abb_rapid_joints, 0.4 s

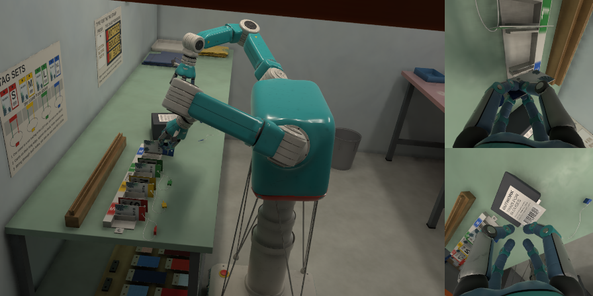R joints 121 90 -103 119 -68 70 47, 431 -303 186, 20 17 -97, -98 0 -20, 24, tips 0 -19 123, 19 0 123, 0 19 123, -19 0 123. L joints 115 22 -98 106 -113 66 160, 455 -54 70, 55 -13 -82, 64 70 32, 1, tips 0 8 122, 7 0 122, 0 -6 123, -6 0 123. Torso joints 315. Base. Camera 227 1302 788, 0 -89 -46, -100 -5 8
T_ROB_R: MoveAbsJ [121.3,90.1,-102.7,119.1,-67.8,69.8,47.2], vmax, fine, tool0;
T_ROB_R: g_MoveTo 24.2;
T_ROB_R: Set_thumb [0.0,-18.7,123.5];
T_ROB_R: Set_index [18.8,0.0,123.0];
T_ROB_R: Set_middle [0.0,18.9,123.4];
T_ROB_R: Set_ring [-18.8,0.0,123.0];
T_ROB_L: MoveAbsJ [115.2,22.0,-97.9,105.7,-113.5,65.8,160.2], vmax, fine, tool0;
T_ROB_L: g_MoveTo 0.6;
T_ROB_L: Set_thumb [0.0,7.6,121.8];
T_ROB_L: Set_index [7.1,0.0,122.4];
T_ROB_L: Set_middle [0.0,-6.4,123.2];
T_ROB_L: Set_ring [-6.3,0.0,122.6];
Set_torso [314.6];
Set_base [0.0,0.0,0.0];

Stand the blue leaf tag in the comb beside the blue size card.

T_ROB_R: MoveAbsJ [121.2,90.2,-102.8,119.1,-67.8,69.7,47.1], vmax, fine, tool0;
T_ROB_R: Set_index [19.3,0.0,123.1];
T_ROB_R: Set_middle [0.0,19.6,122.9];
T_ROB_R: Set_ring [-19.4,0.0,123.0];
T_ROB_L: MoveAbsJ [115.2,21.7,-97.8,104.5,-111.6,65.8,158.0], vmax, fine, tool0;
T_ROB_L: g_MoveTo 0.0;
T_ROB_L: Set_thumb [0.0,-0.9,117.1];
T_ROB_L: Set_index [-6.9,-1.0,113.4];
T_ROB_L: Set_middle [-1.0,10.6,112.2];
T_ROB_L: Set_ring [11.7,-1.0,110.6];
Set_base [0.2,0.0,0.0];
